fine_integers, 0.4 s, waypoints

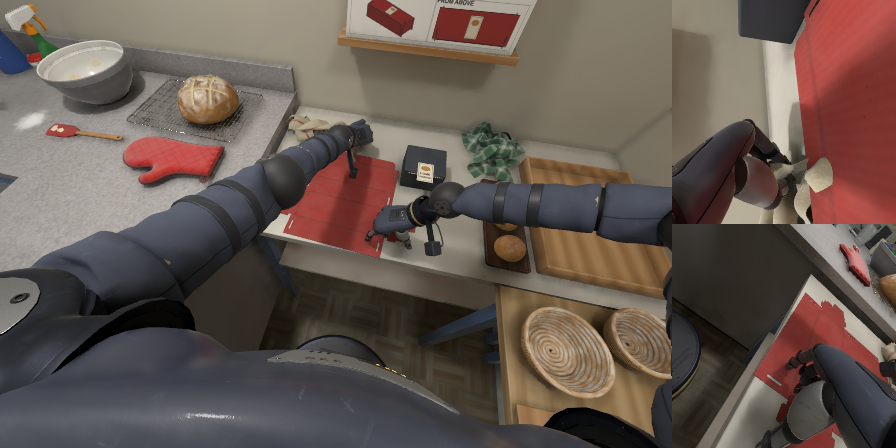R 444 -47 19, 1 -8 -100, 1 100 -8, 68, tips 15 -12 123, 15 98 126, 6 43 75, -10 40 66, -22 39 60. L 805 112 18, 57 37 -73, -58 81 -4, 0, tips 14 -35 123, 18 -47 124, 6 -45 63, -10 -43 56, -22 -42 51. Base. Camera 114 15 634, 50 12 -86, 23 -97 0
44424,-4660,1909,183,31314,-1283,6809,1516,-1220,12300,1534,9841,12550,611,4337,7478,-1002,4003,6639,-2180,3925,6000,80492,11209,1787,-7493,22848,2457,0,1374,-3474,12321,1753,-4748,12433,643,-4477,6258,-1042,-4316,5568,-2197,-4222,5083,0,0,0

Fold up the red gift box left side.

44615,-4483,2691,96,31385,-1656,6495,1492,-1200,12307,1833,9232,12681,633,4367,7504,-1007,4004,6632,-2159,3934,5997,80667,11317,1779,-7473,22840,2438,0,1869,-6479,11019,2356,-1849,10733,643,-4477,6358,-1042,-4316,5668,-2127,-4135,5154,-12,1,1
